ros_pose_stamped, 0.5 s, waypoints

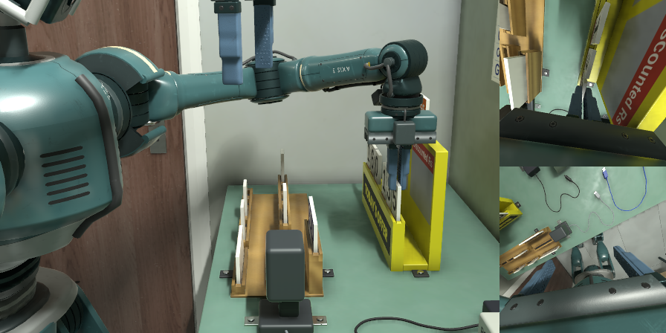R 352 -8 398, 0 0 -100, 0 -100 0, 110. L 501 346 150, 0 -1 -100, 96 26 0, 5. Base. Camera 560 -674 495, -29 91 -30, 96 29 -3
right_pose: {position: {x: 0.3520, y: -0.0079, z: 0.3983}, orientation: {x: -1.000, y: 0.000, z: 0.000, w: 0.001}}
right_gripper: {position: 0.1100}
left_pose: {position: {x: 0.5009, y: 0.3462, z: 0.1505}, orientation: {x: 0.607, y: 0.795, z: -0.004, w: 0.003}}
left_gripper: {position: 0.0052}
base: {forward: 0.0000, left: 0.0000, turn_left: 0.000}

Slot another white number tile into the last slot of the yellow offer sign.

right_pose: {position: {x: 0.3521, y: -0.0076, z: 0.3983}, orientation: {x: -1.000, y: 0.000, z: 0.000, w: 0.001}}
left_pose: {position: {x: 0.5006, y: 0.3461, z: 0.1494}, orientation: {x: 0.606, y: 0.795, z: -0.003, w: 0.003}}
left_gripper: {position: 0.0242}
